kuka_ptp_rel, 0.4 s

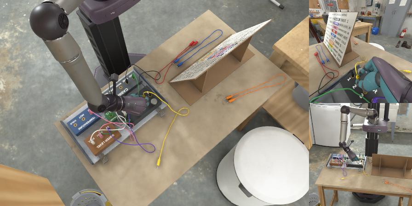R joints 53 74 14 91 44 49 -104, 418 -112 77, -29 51 -81, 86 51 2, 1, tips 13 34 125, 16 56 126, 7 44 67, -10 42 59, -21 40 54. Torso joints 862. Base. Camera 845 -332 1149, -33 21 -92, 63 77 -5

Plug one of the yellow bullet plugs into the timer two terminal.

PTP_REL {A1 -1.15, A2 1.63, A3 -1.47, A4 -3.17, A5 -1.44, A6 4.06, A7 3.52}
GRIP(0.0)
